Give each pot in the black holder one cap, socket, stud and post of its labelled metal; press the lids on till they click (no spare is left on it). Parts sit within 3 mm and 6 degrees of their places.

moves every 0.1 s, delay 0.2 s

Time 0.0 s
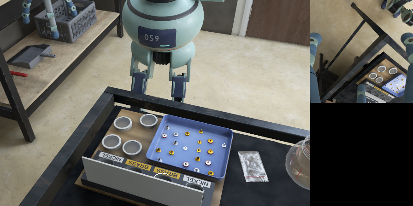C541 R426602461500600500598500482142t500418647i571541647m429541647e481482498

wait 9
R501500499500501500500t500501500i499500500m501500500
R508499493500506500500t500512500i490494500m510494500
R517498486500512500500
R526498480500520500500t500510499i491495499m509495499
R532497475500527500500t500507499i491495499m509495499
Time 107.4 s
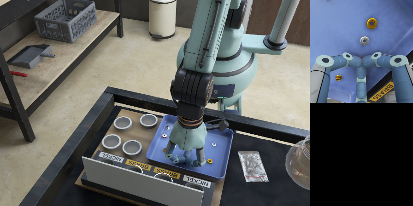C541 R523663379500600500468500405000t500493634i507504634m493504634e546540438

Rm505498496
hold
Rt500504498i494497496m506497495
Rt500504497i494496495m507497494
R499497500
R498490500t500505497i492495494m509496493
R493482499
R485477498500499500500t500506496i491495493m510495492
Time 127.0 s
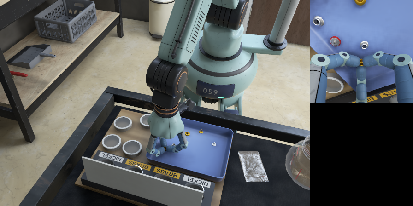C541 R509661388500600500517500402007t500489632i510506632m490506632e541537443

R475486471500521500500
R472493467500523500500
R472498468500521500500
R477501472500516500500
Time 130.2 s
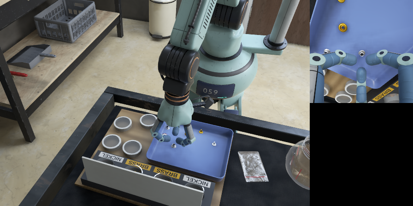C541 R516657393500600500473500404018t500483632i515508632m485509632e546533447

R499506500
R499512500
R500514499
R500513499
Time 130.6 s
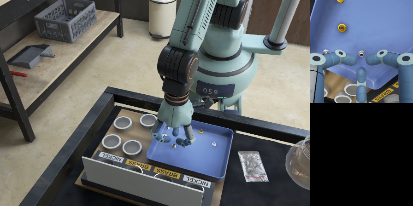C541 R515659393500600500473500404018t500483632i515508632m485509632e545534446

R500510500
R500508500
R500504500
hold
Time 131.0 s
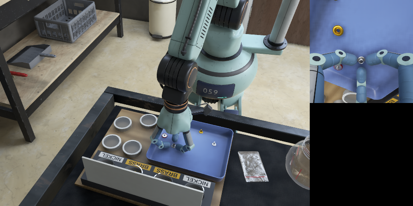C541 R515664393500600500473500404018t500483632i515508632m485509632e544536443

hold
Rt500505500i496498500m504498500
hold
Rt500505500i496498500m504498500
Rt500504500i496498500m504498500
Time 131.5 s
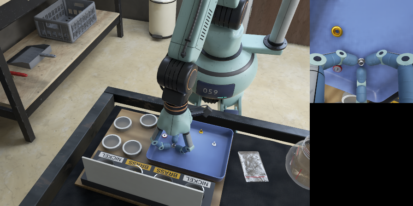C541 R515664393500600500473500404012t500487632i513507632m488507632e544536443

Rt500504500i496498500m504498500
Rt500499500i499500500m500499500
Rt500501498i497499497m503498497
Rt500502497i496498496m504497496
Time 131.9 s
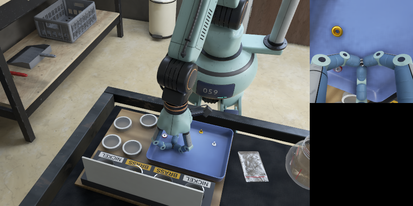C541 R515664393500600500473500404007t500489633i510506633m490506633e544536443

Rt500503498i496498497m504498497
hold
hold
R499493500
R497486499
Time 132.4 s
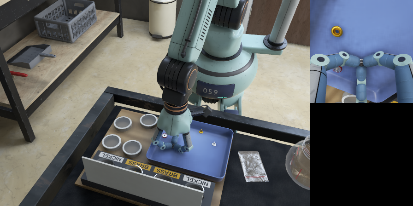C541 R515665393500600500473500404007t500489632i510506632m490506632e544536443

R491479496
R483476491
R471480485500499500500
R458487479
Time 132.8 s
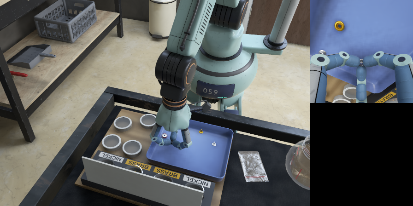C541 R513658391500600500473500404007t500489632i510506632m490506632e544534446

R451495475500499500500
R447499474500498501500
R450500476
R455500478
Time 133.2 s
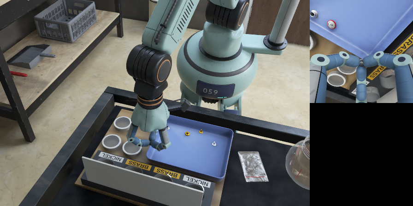C541 R494653382501600500475500403007t500489632i510506632m490506632e534543440

R463501481
R470502484
R478503489
R487505494499499500500
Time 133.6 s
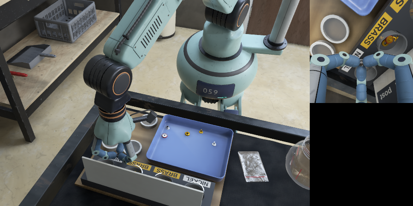C541 R475653373500600500476501403007t500489632i510506632m490506632e524554434

R494503497
hold
hold
hold
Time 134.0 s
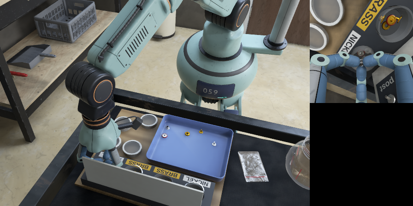C541 R470654370501600500476500403007t500489632i510506632m490506632e522558433

Rt500501499i498499499m502499499
R500499500t500501500i499500500m501500500
R500498500t500498500i502501500m498501500
R501498500t500496500i503502500m497502500
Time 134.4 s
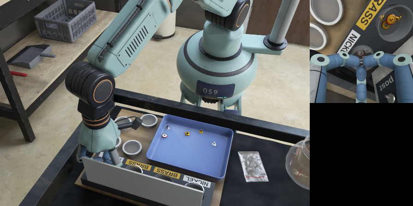C541 R470654370500600500476500403007t500489632i510506632m490506632e522558433

R507498502500501500500t500497500
R516497505500502500500t500498500
R526497508500503500500
R536498511500506500500t500499500i501500500
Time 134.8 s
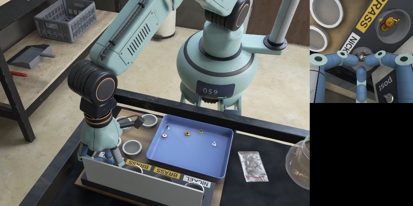C541 R474653371500600500475500403014t500485632i513508632m487508632e524555434

R546500515501509500500
R554500517501512500500
R558500518500514500500
R561500520500515499500
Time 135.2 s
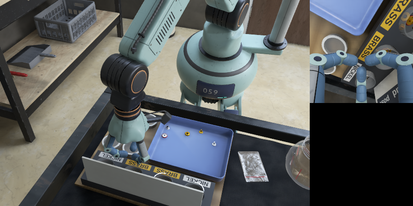C541 R493653377500600500463500407015t500484632i514508632m487508632e535543439

R562500520500516499500
R562500519501516499500
R559500519501514499500
R555501518500513499500
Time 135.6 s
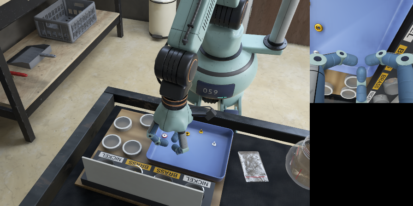C541 R520653386499600500442499419015t500484632i514508632m487508632e548533446

R547503515500510499500
R538505511501507499500
R525507507501505499500
R515508505
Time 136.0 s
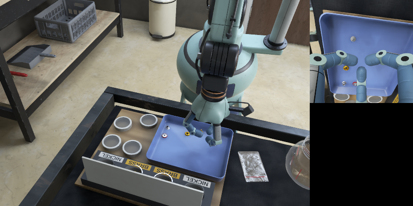C541 R541654392499600500430500428015t500484632i514508632m487508632e555528452

R507506502
hold
hold
hold
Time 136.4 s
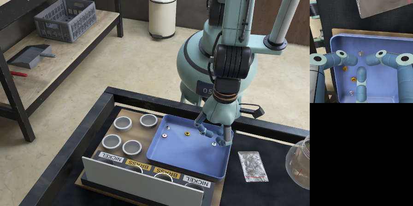C541 R545656394500600500429500430015t500484632i514508632m487508632e556528451

hold
R499506501
R498512501
R499514501
R499513501
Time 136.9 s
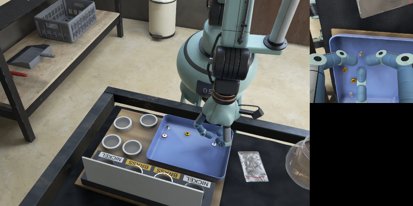C541 R544659394500600500429500430015t500484632i514508632m487508632e556529449

R500510501
R500508500
hold
R500501500
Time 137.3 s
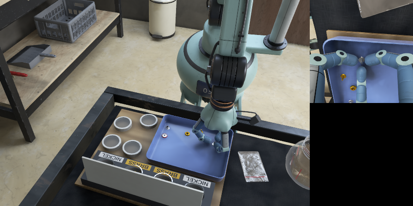C541 R544664394500600500429500430015t500484632i514508632m487508632e555531446

R500500500
hold
Rt500505500i496498500m504497500
hold
Ri496498500m504497500
Rt500504500i496498500m504498500
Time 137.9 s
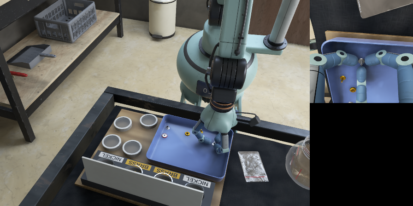C541 R544664394500600500429500430011t500487632i512507632m488507632e555532446

Rt500504500i496498500m504498500
Rt500504500i496498500m504498500
Rt500500499i498499498m502499498
Rt500504497i494497495m507496494
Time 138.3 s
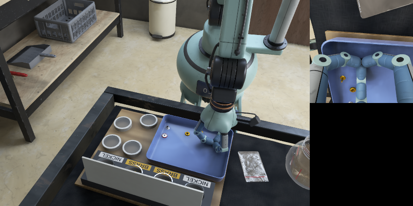C541 R544664394500600500429500430002t500491633i508505633m492505633e555532446

Rt500507494i490494491m511494490
Rt500505496i493496494m507496494
Ri494496496m506497496
Rt500504497
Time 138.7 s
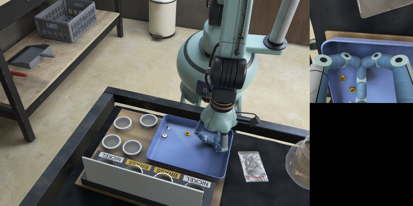C541 R544664394500600500429500430000t500492631i507504631m494503631e555532446

hold
hold
R500494499
R499486498500499500500
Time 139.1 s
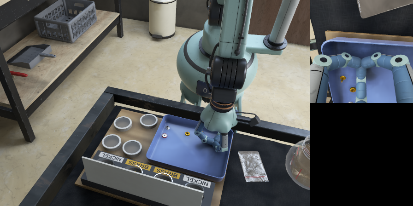C541 R544664394500600500429500430000t500492631i507504631m494503631e555532446

R496480493500497500500
R493477484500494500500
R487480471500490500500
R482487460500487500500
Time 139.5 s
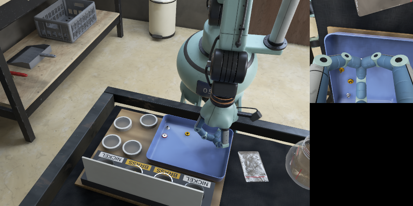C541 R543656390500600500432500426000t500492631i507504631m494503631e555530449

R478493452500484500500
R477498449500483500500t500505496i493495495
R479500451499485500500t500506496m507496495
R481501457499487501500t500507495i492494494m508496494
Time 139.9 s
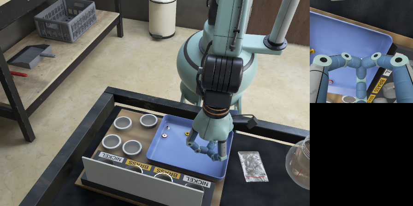C541 R534652371500600501451501413000t500492631i507504631m494503631e551538439

R484501465499490501500i491494493m509495493
R487502471499493500500
R491503480499496500500
R495504487
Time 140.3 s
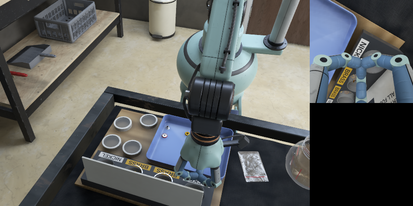C541 R526653355500600501465501406000t500492631i506504631m494503631e547549429

R498502494
hold
R500500500
hold
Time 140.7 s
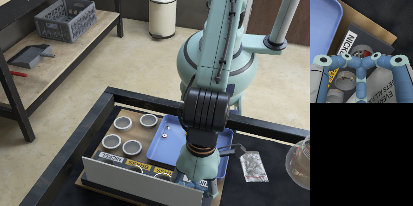C541 R525654351500600500466500406000t500492631i506504631m494503631e547552426

Rt500506496i493495495m507496495
R500499500t500502498i497498498m502499498
Rt500499500i501500500m499501500
R500499500t500497500i503502500m497502500
R500498501t500495500i505503500m496503500
R498494505t500489501i510506501m490506501
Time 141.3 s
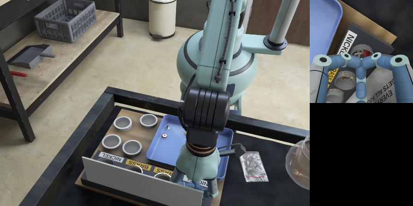C541 R525654351500600500466500406001t500491632i507504631m493504632e547552426

R495491511500501500500t500491501i508504501m492505501
R491492521500504500500t500495501i505503501
R487495530500506500500t500499500
R484497539500509500500
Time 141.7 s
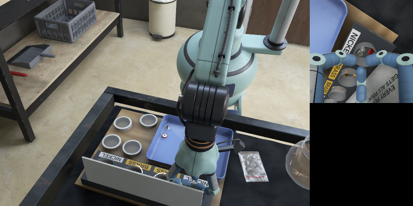C541 R523651355500600500465500406021t500481632i516509632m485509632e546547430

R480499548501513500500
R478500554501515500500
R477500554501516500500
R477500555501517500500
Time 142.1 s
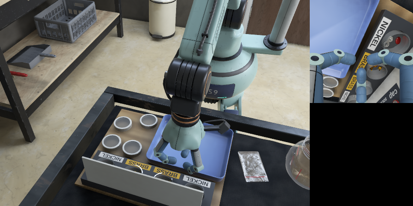C541 R516650373500600500450500413022t500481632i517510632m484510632e545537442

R477500555500517500500
R478500553500516500500
R480500549501513500500
R483501541501510500500
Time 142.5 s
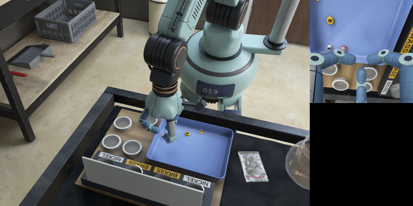C541 R506650398500600499430499429022t500481632i517510632m484510632e544529454

R487502532501507500500
R490502524501504501500
R493502516501502501500
R497501508501501500500
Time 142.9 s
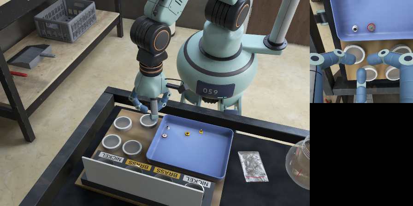C541 R499650415500600499421500439022t500481632i517510632m484510632e544526459

hold
hold
hold
hold
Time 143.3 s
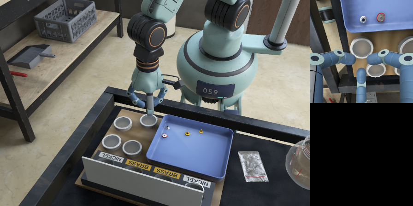C541 R498650418500600500420500440022t500481632i517510632m484510632e544526460

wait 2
Rt500498503i502501503m497501503
Rt500484511i514508511m486508511
Rt500465516i533519517m467519517
Rt500449511i546526511m454527511
Rt500458503i540523502m460523502
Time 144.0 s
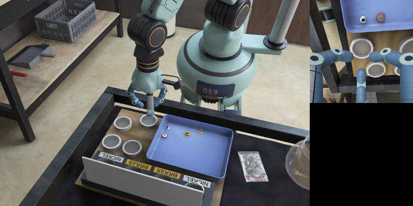C541 R498650418500600500420500440056t500463644i531518644m469518644e544526460

Rt500473497
hold
hold
hold
